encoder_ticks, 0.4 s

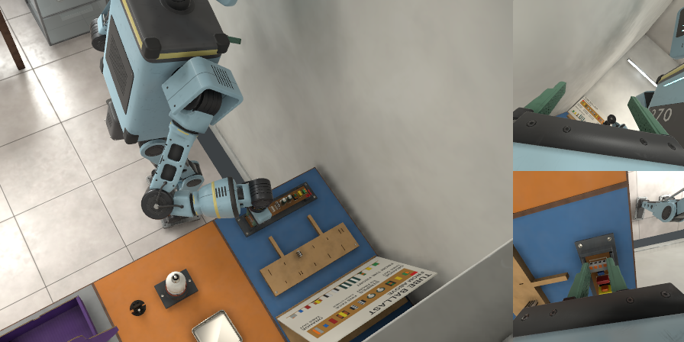R joints -31 27 46 128 -132 101 157, 129 -516 850, 0 0 -100, -16 99 0, 29. L joints -23 9 -6 127 -50 54 -74, 253 93 1030, 45 -75 49, -83 -14 54, 110. Torso joints 496. Base. Camera -294 -1039 2464, 28 38 -88, 92 -38 13
1692,2355,2573,3500,545,3200,3835,29,1790,2150,1981,3497,1477,2666,1211,110,496,0,0,2048

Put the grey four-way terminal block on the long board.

1693,2353,2570,3497,541,3196,3833,0,1791,2150,1981,3497,1477,2666,1211,110,496,0,0,2048
